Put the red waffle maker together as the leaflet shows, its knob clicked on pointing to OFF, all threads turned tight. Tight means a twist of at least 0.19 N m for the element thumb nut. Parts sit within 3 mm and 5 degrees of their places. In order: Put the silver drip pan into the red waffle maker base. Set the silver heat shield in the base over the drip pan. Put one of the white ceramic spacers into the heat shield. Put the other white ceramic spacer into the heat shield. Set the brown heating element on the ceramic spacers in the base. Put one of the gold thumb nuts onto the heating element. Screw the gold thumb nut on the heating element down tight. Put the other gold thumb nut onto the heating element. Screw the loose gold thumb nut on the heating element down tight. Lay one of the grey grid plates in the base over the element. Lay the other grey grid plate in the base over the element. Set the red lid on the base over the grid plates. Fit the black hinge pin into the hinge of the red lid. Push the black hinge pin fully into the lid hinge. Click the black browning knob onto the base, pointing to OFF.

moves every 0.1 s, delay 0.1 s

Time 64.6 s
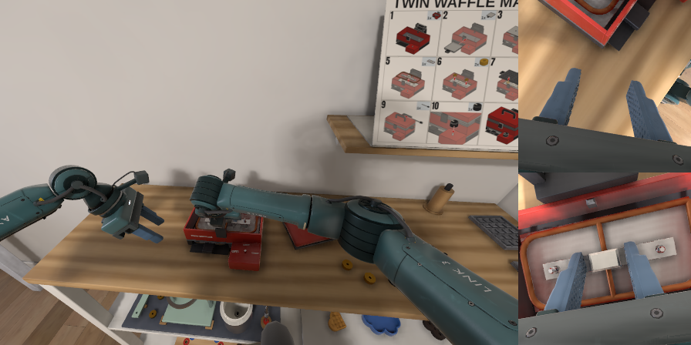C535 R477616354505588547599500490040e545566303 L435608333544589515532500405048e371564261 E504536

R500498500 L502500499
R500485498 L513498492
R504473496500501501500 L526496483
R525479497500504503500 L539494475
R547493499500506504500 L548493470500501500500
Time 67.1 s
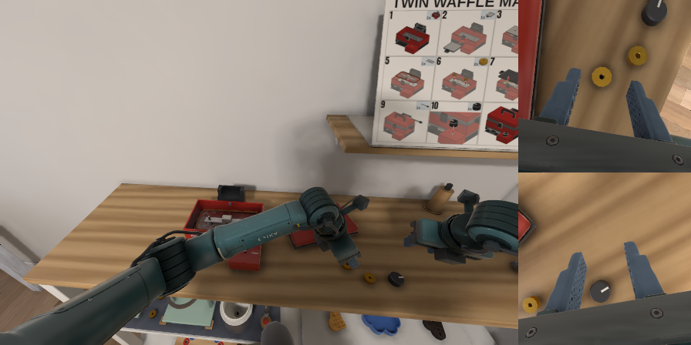C535 R601607323516589544594501465040e634548237 L558616321552585507514500401048e458588300 E504536

hold
hold
L503511499
L506522498
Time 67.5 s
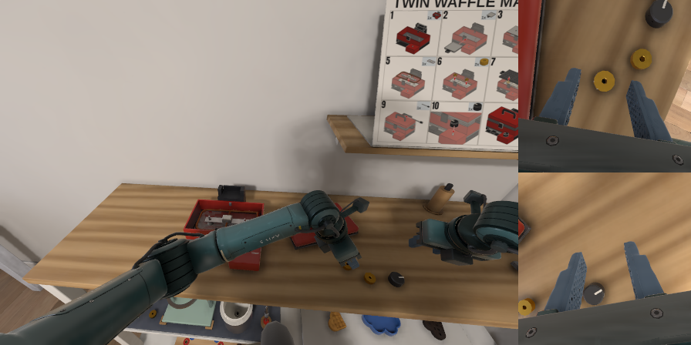C535 R603607322516589543593501464040e634547236 L559617321552585508515500401048e458588299 E504536

L506524499
L504521500
R500500500 L502512500
hold
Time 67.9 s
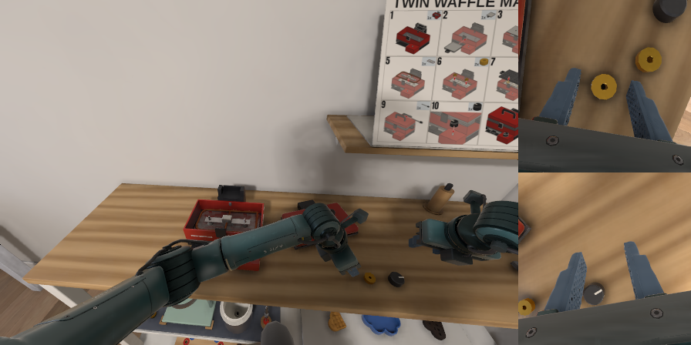C535 R603607322516589543593500464040e634547236 L561627321552585507515500401048e460591297 E504536

hold
L499500500500500500460
L499501500500500500460
L500500500500500500460
